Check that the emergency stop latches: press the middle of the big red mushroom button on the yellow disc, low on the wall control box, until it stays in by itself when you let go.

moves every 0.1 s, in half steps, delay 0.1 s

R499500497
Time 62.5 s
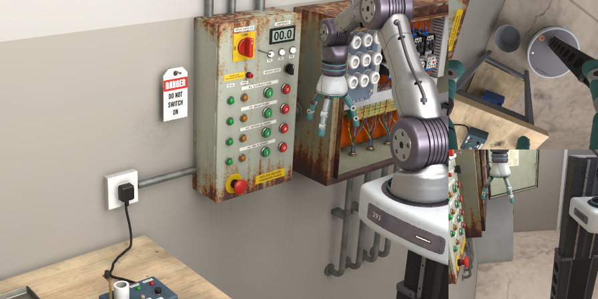C521 R566651684500600499561499421119t500431623i559534623m441534623e583570635

Rt500506503i497498501m503498501
Rt500531508i486492506m514492506
Rt500558506i469482509m531482509
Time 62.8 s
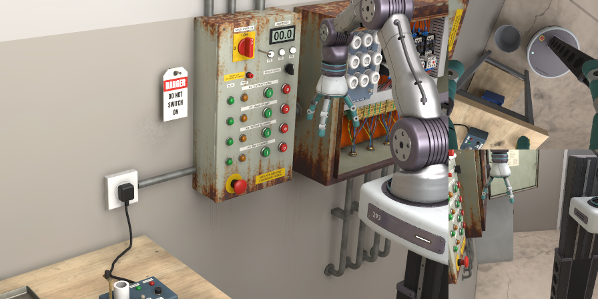C521 R566651684500600499561499421119t500432624i559534623m441534623e583570635

Rt500577491i460477506m540477506
Rt500567480i464479502m536479502
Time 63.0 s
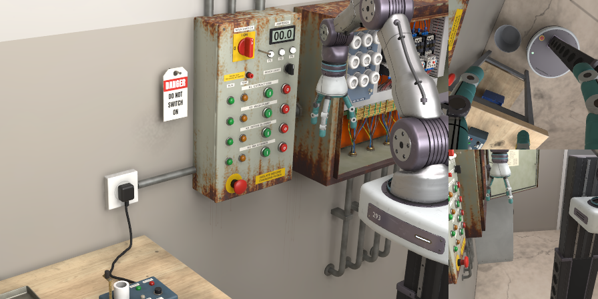C521 R566651684500600499561499421088t500459631i548528628m452528628e583570635

Rt500540482
Ri495497500m505497500
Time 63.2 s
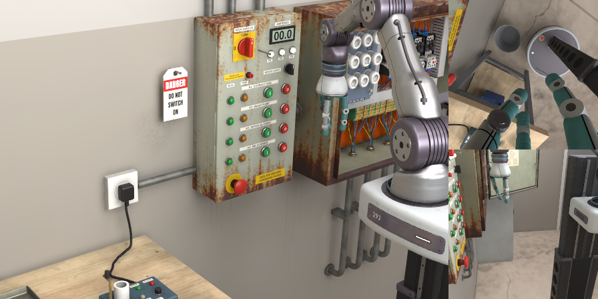C521 R566651684500600499561499421029t500508623i524514632m476514632e583570635

Rt500505496i498499499m502499499
Rt500498501i496497493m504497493
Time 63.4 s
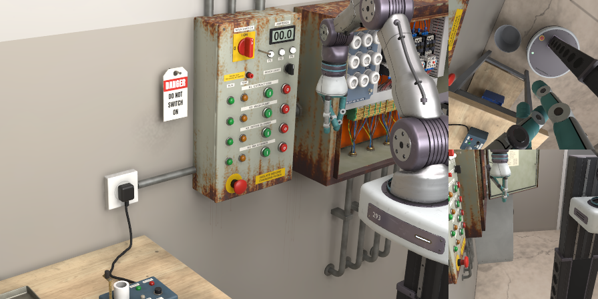C521 R566651684500600499561499421025t500523614i515509631m485509631e583570635

Rt500485508i491495478m509495478
Rt500477512i498499465m502499465
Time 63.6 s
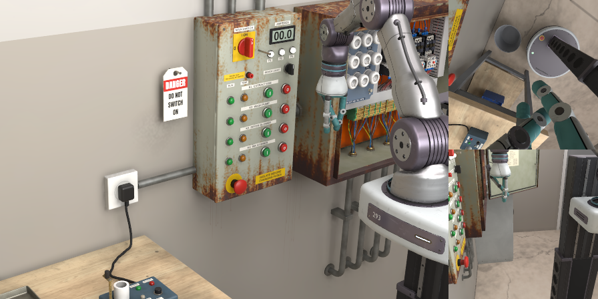C521 R566651684500600499561499421020t500523613i511507628m489507628e583570635

Rt500482508i504502469m496502469
Rt500482508i506503478m494503478
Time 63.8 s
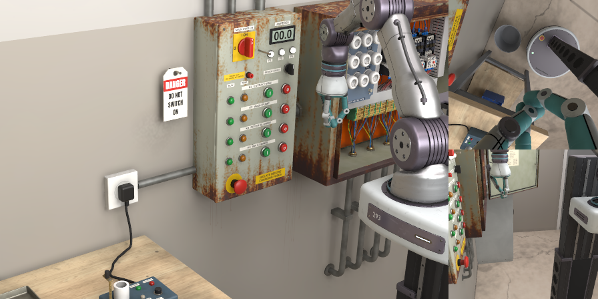C521 R566651684500600499561499421010t500518615i508504614m492504614e583570635

Rt500485508i501500489m499500489
Rt500494502i502501497m498501497
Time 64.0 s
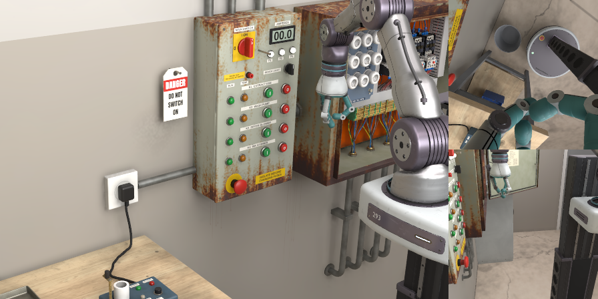C521 R566651684500600499561499421008t500504622i512507594m488507594e583570635

Ri501501498m499501498
R495502497502492501500
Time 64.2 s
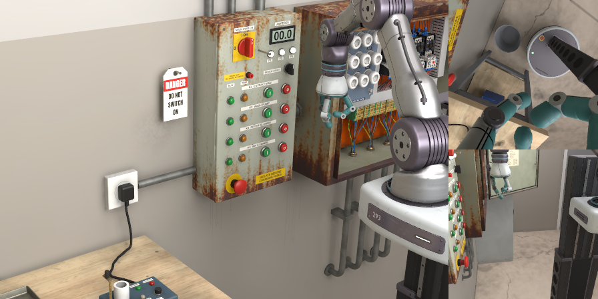C521 R566651684500600499561499421007t500501623i513507593m487507593e583570635

R487508495504478500500
R479514493508460502500
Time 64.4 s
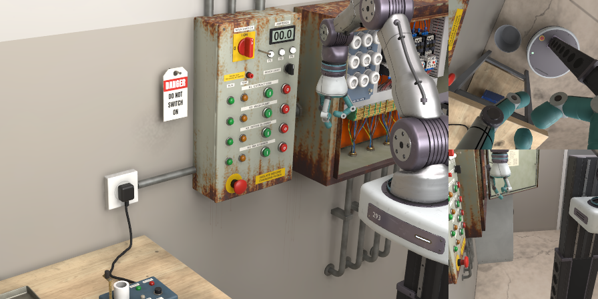C521 R566652684500600500564500423007t500500623i513508591m487508591e583569635

R472520492512444502500
R466526491515432501500
